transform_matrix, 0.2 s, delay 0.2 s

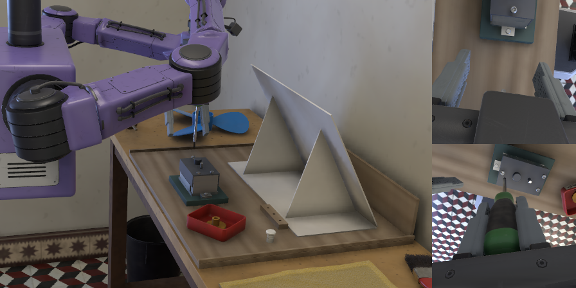R 432 156 1072, -1 0 -100, 49 -87 -1, 30. L 436 246 938, -1 -57 -82, -100 2 0, 78. Base. Camera 29 -1315 1486, 28 90 -34, 96 -27 7
right matrix: 0.872 0.490 -0.005 0.432 0.490 -0.872 0.003 0.156 -0.003 -0.005 -1.000 1.072; gripper: 0.030
left matrix: -0.015 -1.000 -0.010 0.436 -0.821 0.018 -0.570 0.246 0.570 0.000 -0.822 0.938; gripper: 0.078
base: 0.000 0.000 0.000

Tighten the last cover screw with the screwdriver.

right matrix: 0.779 0.627 0.003 0.431 0.627 -0.779 0.011 0.160 0.009 -0.007 -1.000 1.061; gripper: 0.000
